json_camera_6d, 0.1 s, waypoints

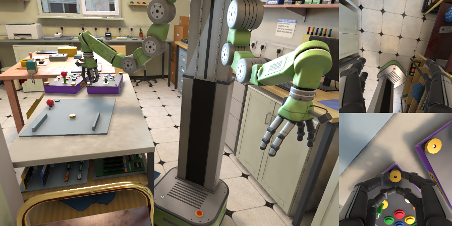R -482 -191 1413, -4 91 41, -83 -26 49, 20, tips 18 -18 146, 18 18 146, -18 6 142, -18 -6 142. L 353 94 687, -3 91 41, -93 12 -35, 126, tips 18 74 147, 18 -74 147, -18 -74 147, -18 74 147. Base. Camera 494, 3 -91 -41
{"right": {"position": [-0.482, -0.191, 1.413], "rotation": [-0.552, 0.319, -0.770, -0.833, -0.255, 0.491], "gripper": 0.020, "thumb": [0.018, -0.018, 0.146], "index": [0.018, 0.018, 0.146], "middle": [-0.018, 0.006, 0.142], "ring": [-0.018, -0.006, 0.142]}, "left": {"position": [0.353, 0.094, 0.687], "rotation": [0.371, 0.394, -0.841, -0.928, 0.124, -0.351], "gripper": 0.126, "thumb": [0.018, 0.074, 0.147], "index": [0.018, -0.074, 0.147], "middle": [-0.018, -0.074, 0.147], "ring": [-0.018, 0.074, 0.147]}, "base": [0.000, 0.000, 0.000]}

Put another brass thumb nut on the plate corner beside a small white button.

{"right": {"position": [-0.480, -0.189, 1.413], "rotation": [-0.677, 0.283, -0.680, -0.736, -0.299, 0.608], "gripper": 0.006, "thumb": [0.018, -0.016, 0.146], "index": [0.018, 0.016, 0.145], "middle": [-0.018, 0.005, 0.141], "ring": [-0.018, -0.005, 0.141]}, "left": {"position": [0.353, 0.094, 0.687], "rotation": [0.371, 0.394, -0.841, -0.928, 0.120, -0.353], "gripper": 0.126, "thumb": [0.018, 0.074, 0.147], "index": [0.018, -0.074, 0.147], "middle": [-0.018, -0.074, 0.147], "ring": [-0.018, 0.074, 0.147]}, "base": [0.000, 0.000, 0.000]}
